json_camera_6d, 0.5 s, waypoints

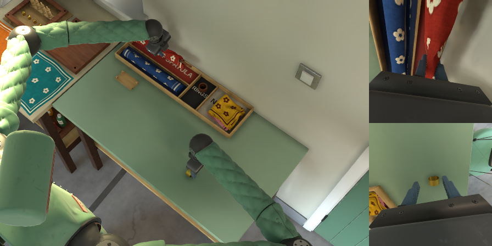R 58 179 1838, -1 47 88, -64 67 -37, 58. L -97 -323 2121, 17 28 94, 61 -78 12, 19. Base. Camera 1809, 0 -47 -88
{"right": {"position": [0.058, 0.179, 1.838], "rotation": [0.769, 0.567, -0.296, -0.640, 0.675, -0.368], "gripper": 0.058}, "left": {"position": [-0.097, -0.323, 2.121], "rotation": [-0.771, -0.559, 0.305, 0.613, -0.781, 0.119], "gripper": 0.019}, "base": [0.000, 0.000, 0.000]}

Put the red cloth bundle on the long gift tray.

{"right": {"position": [0.058, 0.179, 1.838], "rotation": [0.769, 0.568, -0.294, -0.640, 0.675, -0.368], "gripper": 0.058}, "left": {"position": [-0.094, -0.327, 2.131], "rotation": [-0.772, -0.560, 0.301, 0.612, -0.782, 0.114], "gripper": 0.016}, "base": [0.000, 0.000, 0.000]}
